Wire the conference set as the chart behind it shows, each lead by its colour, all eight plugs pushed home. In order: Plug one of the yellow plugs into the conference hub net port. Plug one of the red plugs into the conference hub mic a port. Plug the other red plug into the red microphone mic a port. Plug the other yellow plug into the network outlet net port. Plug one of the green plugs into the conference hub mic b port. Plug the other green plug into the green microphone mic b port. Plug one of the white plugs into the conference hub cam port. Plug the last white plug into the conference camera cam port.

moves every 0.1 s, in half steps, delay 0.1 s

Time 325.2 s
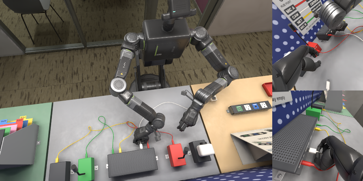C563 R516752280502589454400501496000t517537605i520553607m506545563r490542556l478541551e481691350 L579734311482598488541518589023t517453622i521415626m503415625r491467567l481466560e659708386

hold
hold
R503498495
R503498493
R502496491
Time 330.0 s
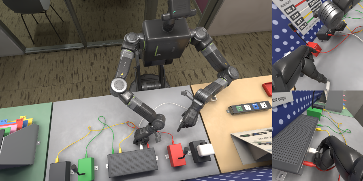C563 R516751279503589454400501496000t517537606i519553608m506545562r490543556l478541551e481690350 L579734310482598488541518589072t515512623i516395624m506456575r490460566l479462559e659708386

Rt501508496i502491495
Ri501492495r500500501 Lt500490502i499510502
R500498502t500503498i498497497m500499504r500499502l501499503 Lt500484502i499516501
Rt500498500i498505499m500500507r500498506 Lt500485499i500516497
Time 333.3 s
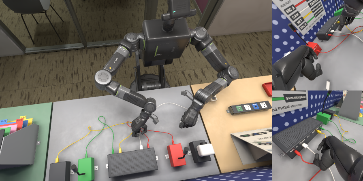C563 R516742293523587457410501456005t517533606i518561608m506543574r490540566l479539560e459683358 L579734310482598488541518589008t517469606i518437607m506456574r490460566l478461559e659708386

R505494525497460497500 L515504515503478505500
R505496525497458497500 L521506520504468509500
R503496526498458498500 L525506521506462511500
R505496525498460498500 L525508523506460511500
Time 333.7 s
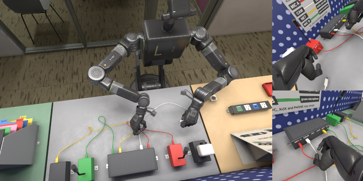C563 R517741297535586464426502432005t517533606i518561608m506543574r490540566l479539560e449683364 L581735313481597487528518594008t517469606i518437607m506456574r490460566l478461559e660710388

R505494523498460498500 L525506523506460509500
R505494523500458498500 L525508523506460509500
R505494523500458498500 L525506523506460511500
R505496525497460497500 L525508523506460511500
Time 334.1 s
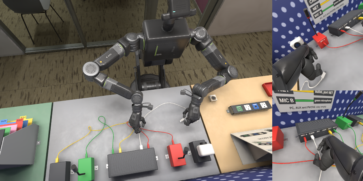C563 R518741302544586474448501415005t517533606i518561608m506543574r490540566l479539560e441683371 L586737317478596485500515599008t517469606i518437607m506456574r490460566l478461559e662713391

R507496525497460497500 L525508523506462509500
R507496523498460498500e477490527 L525508523506462509500
R507494523498458498500 L526508525506460511500
R507494523498458498500 L526508525506460511500
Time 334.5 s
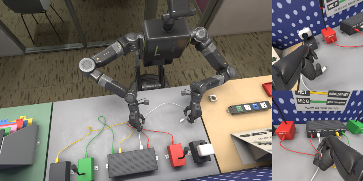C563 R520741307551585486473501404005t517533606i518561608m506543574r490540566l479539560e436682377 L591738321475595483473510596008t517469606i518437607m506456574r490460566l478461559e662716393

R507496525499458496500 L525514523508460510500
R507496523500458498500 L523522524508462509500
R507494521498462498500 L518538519506468507500
R506494519498468498500 L513554512503482503500
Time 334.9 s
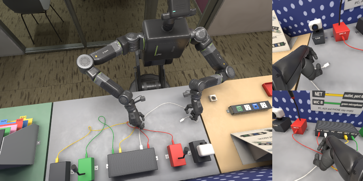C563 R521740312555584501501500400005t517533606i518561608m506543574r490540566l479539560e433680381 L596741325473594480448503585008t517469606i518437607m506456574r490460566l478461559e662719394

R505496515498478498500 L505554505500492502500
L503532503
R503496503500496500500
hold
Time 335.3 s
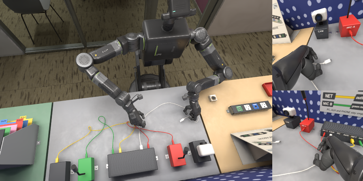C563 R522740315555583508517498401005t517533606i518561608m506543574r490540566l479539560e432679382 L597751326473594479440501580008t517469606i518437607m506456574r490460566l478461559e662723397

hold
L495506497
L488512490e484514493
L483518487502500500500
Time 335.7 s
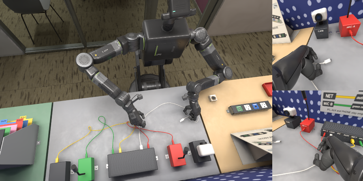C563 R522739315555583509518499402005t517533606i518561608m506543574r490540566l479539560e432679382 L597751326473594479440501580008t517469606i518437607m506456574r490460566l478461559e661723397

R500498502 L485518489
L491520494
L498522498
L500520502
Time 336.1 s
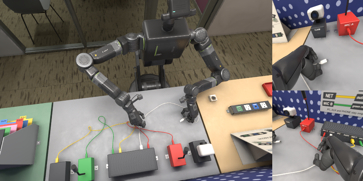C563 R522740315555583509518499402005t517533606i518561608m506543574r490540566l479539560e432679382 L594755324473594480440500580008t517469606i518437607m506456574r490460566l478461559e658726395

L502514502
hold
hold
hold
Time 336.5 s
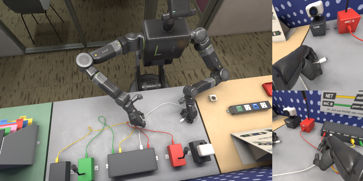C563 R522740315555583509518499402005t517533606i518561608m506543574r490540566l479539560e432679382 L594759324473594480440500580008t517469606i518437607m506456574r490460566l478461559e658727396

Lt500498500i500502500
Lt500495500i500505500
hold
Li500505500
Li501505500
Lt500499500i501505500
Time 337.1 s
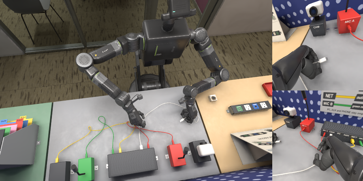C563 R522740315555583509518499402005t517533606i518561608m506543574r490540566l479539560e432679382 L594759324473594480440500580001t517465606i518441608m506456574r490460566l478461559e658727396

Lt500499500i501505500
Lt500498500i500505500
Lt500497500
Lt500501499i500501499
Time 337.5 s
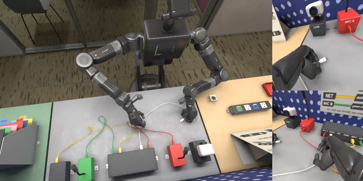C563 R522740315554583509518499402005t517533606i518561608m506543574r490540566l479539560e432679382 L594759324473594480440500580000t517463607i519447608m506456574r490460566l478461559e658727396

Lt501497497i501504496m500500499r500500499
Lt501493495i502508494m500500497r500500497l501500497
Lt501489494i502510494
L500498502m500500497r500500497
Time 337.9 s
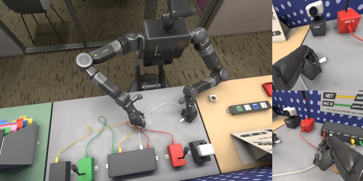C563 R522740315555583509518499402005t517533606i518561608m506543574r490540566l479539560e432679382 L594759324473594480440500580000t518464606i519447608m506456573r490460565l479461558e658727396

Lm500500497r500500497l501499498
Li502511493m500500497l501499498
Lt502489494m500500497r500500497l500499498
Lm500500497r500500497l500500498
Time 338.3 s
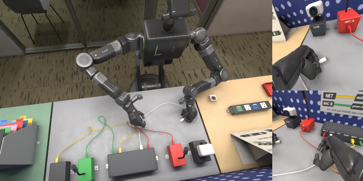C563 R522740315555583509518499402005t517533606i518561608m506543574r490540566l479539560e432679382 L594759324473594480440500580000t517463606i519448608m506456569r490460561l479460555e658727396

hold
Lm500500497r500499498l500499498
hold
hold
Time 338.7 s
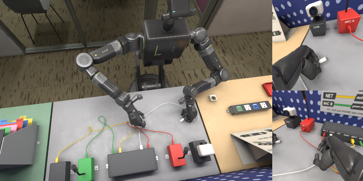C563 R522740315555583509518499402005t517533606i518561608m506543574r490540566l479539560e432679382 L594759324473594480440500580000t517464606i519448608m506456565r490459558l479459552e658727396

L500496502m500499498r499499499l500499499
L500492502
L500488500
L500486500r500499499
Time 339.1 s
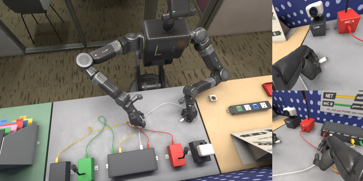C563 R522740315554583509518499402005t517533606i518561608m506543574r490540566l479539560e432679382 L594758324473594480440500580000t517464606i519448608m506455563r490458557l478458551e658727396

L500486502
L500488502
L502490502
hold
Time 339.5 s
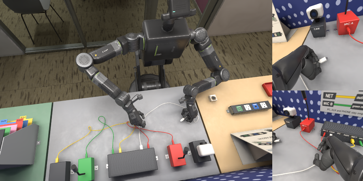C563 R522740315555583509518499402005t517533606i518561608m506543574r490540566l479539560e432679382 L594756324473594480440500580000t517464606i519448608m506455563r490458556l478458551e658726395

hold
hold
L500482502500498500500
L502466502500496500500
L503456497500486500500e491478477
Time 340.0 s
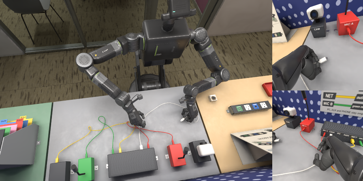C563 R522740315554583509518499402005t517533606i518561608m506543574r490540566l479539560e432679382 L594755324473594480440500580000t517464606i519448608m506455563r490458556l478458551e658726395

L507462494502474500500e487468466
L507474492504466499500e479464459
L508486490506462501500e477468460
L508492490506462501500e474470463
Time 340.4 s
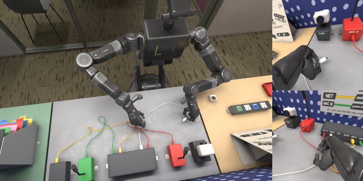C563 R522740315555583509518499402005t517533606i518561608m506543574r490540566l479539560e432679382 L595748322476594477429499570000t517464606i519448608m506455563r490458556l478458551e655720389

L510492490504460499500e474470465
L510492490504460499500e473468467
L510492490504462499500e471470467
L508494490504462499500e471470469
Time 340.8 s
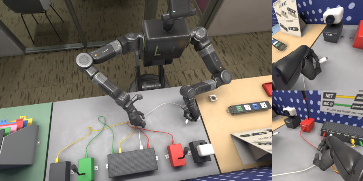C563 R522740315554583509518499402005t517533606i518561608m507543574r490540566l479539560e432679382 L596747320483595474413497549000t517464606i519448608m506455563r490458556l478458551e650714382

L508494490504462499500e469470470
L508492488504462499500e467468472
L510492488506462499500e471456471
L510492488506460501500e473444471
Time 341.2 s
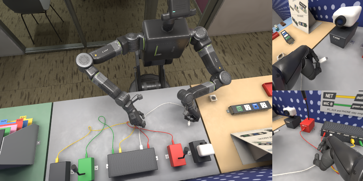C563 R522740315554583509518499402005t517533606i518561608m506543574r490540566l479539560e432679382 L598746317490596474403497525000t517464606i519448608m506455563r490458556l478458551e645708377

L510494488504460499500e471444471
Re502494498 L512496481504462499500e466456476
L513504473504466499500e461472480
L512516463502476502500e461474482
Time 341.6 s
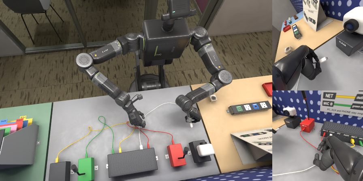C563 R522740315555583509518499402005t517533606i518561608m506543574r490540566l479539560e432679382 L600745314498597475400497498000t517464606i519448608m506455563r490458556l478458551e639699371

L509526457e466476485
L507518468500496500500e478482490
L503506487500500500500
hold
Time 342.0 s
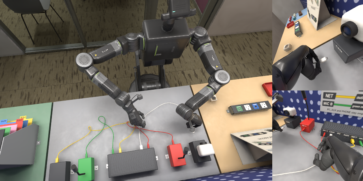C563 R522740315554583509518499402005t517533606i518561608m506543574r490540566l479539560e432678382 L602749306500597476401497487000t517464606i519448608m506455563r490458556l478458551e632694368

hold
hold
hold
L502498491503498497500e483488496
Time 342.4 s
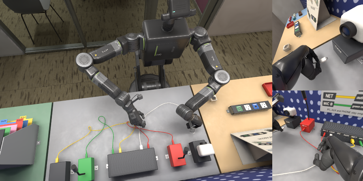C563 R522739315555583509518499402005t517533606i518561608m506543574r490540566l479539560e432678382 L602749306500597476401497487000t517464606i519448608m506455563r490458556l478458551e632694368

L504498479505496497500e465478489
L505494468507496494500
L505496468507496494500
L505496468509496494500
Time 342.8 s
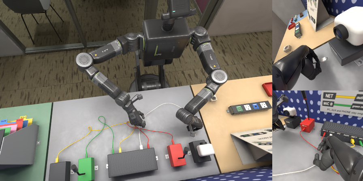C563 R522740315555583509518499402005t517533606i518561608m506543574r490540566l479539560e432678382 L603749302503598480401500485000t517464606i519448608m506455563r490458556l478458551e627691367

L506496472507496494500
L504496483
L503496495
L502496502500500500500
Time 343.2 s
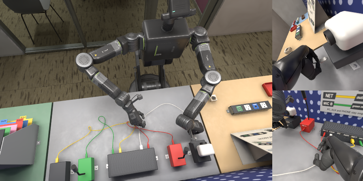C563 R522740315555583509518499402005t517533606i518561608m506543574r490540566l479539560e432678382 L603749297506599484402504483000t517464606i519448608m506455563r490458556l478458551e618691365

hold
hold
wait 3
L501498506
hold
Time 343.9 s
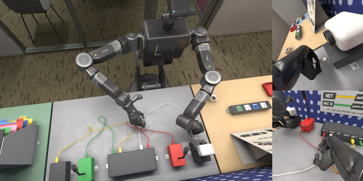C563 R522740315555583509518499402005t517533606i518561608m506543574r490540566l479539560e432678382 L604749297506599484402504483000t517464606i519448608m506455563r490458556l478458551e618691365

hold
L502498502
hold
hold
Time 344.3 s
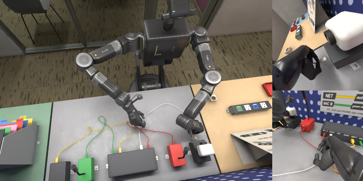C563 R522740315555583509518499402005t517533606i518561608m506543574r490540566l479539560e432678382 L604749297506599484402504483000t517464606i519448608m506455563r490458556l478458551e618691365

L502498500
L501498496
L503498493500498502500
L503498493
hold
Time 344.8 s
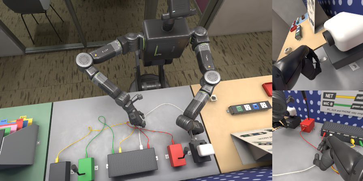C563 R522740315555583509518499402005t517533606i518561608m506543574r490540566l479539560e432678382 L604749296506599485402504482000t517464606i519448608m506455563r490458556l478458551e617691365

L502498498
hold
L503496497
hold
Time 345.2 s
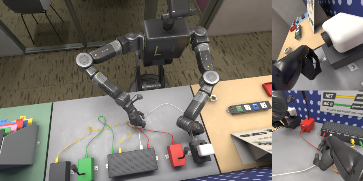C563 R522740315555583509518499402005t517533606i518561608m506543574r490540566l479539560e432678382 L604749295506599485402503482000t517463606i519448608m506455563r490458556l478458551e615691365

L503498497
L502498498500500500500
hold
hold
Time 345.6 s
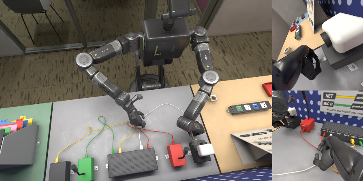C563 R522739315555583509518499402005t517533606i518561608m506543574r490540566l479539560e432678382 L604749295506599485402503482000t517463606i519448608m506455563r490458556l478458551e615691365

R527500502496500509500
R559500506492502518500
R591502507487502527500 L504498499500500500500
R608502508487506534500 L504498499
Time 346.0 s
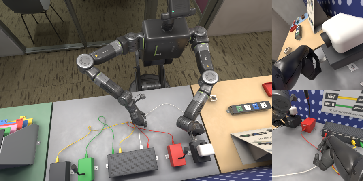C563 R526740315550586507518497402005t517533606i518561608m506543574r490540566l479539560e435678378 L604749295506599485402503482000t517463606i519448608m506455563r490458556l478458551e614691365

R616502508485506536500e610486403
R616500508483506536500e629480405
R602502507486504532500e625480424
R579502506489502525500
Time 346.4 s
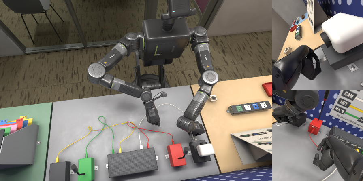C563 R547741316529596497515492402005t517533606i518561608m507543574r490540566l479539560e455676360 L604749295506599485402503482000t517463606i519448608m506455563r490458556l478458551e614691365

R546500505493502516500
hold
hold
hold
